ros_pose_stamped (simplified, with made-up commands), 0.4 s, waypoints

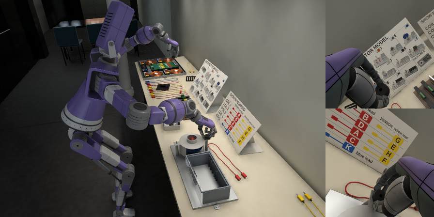R 558 -340 114, 0 0 -100, 99 -15 0, 18, tips 13 35 124, 24 66 125, 6 69 124, -10 44 56. L 541 319 368, 1 0 -100, -99 15 -1, 11, tips 14 -28 124, 16 -63 125, 7 -45 63, -10 -43 56. Base. Camera 181 -1318 883, 13 86 -49, 98 -19 -6
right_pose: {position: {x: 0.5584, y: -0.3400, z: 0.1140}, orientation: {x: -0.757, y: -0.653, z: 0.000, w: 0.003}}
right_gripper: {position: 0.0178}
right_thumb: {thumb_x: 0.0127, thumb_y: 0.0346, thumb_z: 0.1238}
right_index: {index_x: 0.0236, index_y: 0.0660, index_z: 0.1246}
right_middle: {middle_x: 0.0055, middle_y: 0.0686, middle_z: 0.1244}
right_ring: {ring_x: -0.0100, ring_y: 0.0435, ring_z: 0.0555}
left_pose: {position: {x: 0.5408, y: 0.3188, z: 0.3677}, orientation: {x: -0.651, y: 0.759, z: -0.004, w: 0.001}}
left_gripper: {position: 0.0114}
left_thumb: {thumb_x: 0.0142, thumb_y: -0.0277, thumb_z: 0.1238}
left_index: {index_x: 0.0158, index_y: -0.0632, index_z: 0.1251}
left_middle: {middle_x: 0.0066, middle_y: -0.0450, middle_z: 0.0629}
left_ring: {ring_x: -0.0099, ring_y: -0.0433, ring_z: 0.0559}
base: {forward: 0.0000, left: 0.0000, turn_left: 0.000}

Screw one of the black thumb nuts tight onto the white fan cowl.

right_pose: {position: {x: 0.5584, y: -0.3400, z: 0.1139}, orientation: {x: -0.756, y: -0.654, z: 0.000, w: 0.003}}
right_gripper: {position: 0.0025}
right_thumb: {thumb_x: 0.0255, thumb_y: 0.0616, thumb_z: 0.1125}
right_index: {index_x: 0.0217, index_y: 0.0541, index_z: 0.1214}
right_middle: {middle_x: 0.0052, middle_y: 0.0567, middle_z: 0.1197}
right_ring: {ring_x: -0.0100, ring_y: 0.0436, ring_z: 0.0555}
left_pose: {position: {x: 0.5409, y: 0.3187, z: 0.3680}, orientation: {x: -0.651, y: 0.759, z: -0.004, w: 0.001}}
left_gripper: {position: 0.0000}
left_thumb: {thumb_x: 0.0172, thumb_y: -0.0437, thumb_z: 0.1198}
left_index: {index_x: 0.0181, index_y: -0.0471, index_z: 0.1194}
left_ring: {ring_x: -0.0099, ring_y: -0.0434, ring_z: 0.0559}
base: {forward: 0.0001, left: -0.0001, turn_left: 0.000}
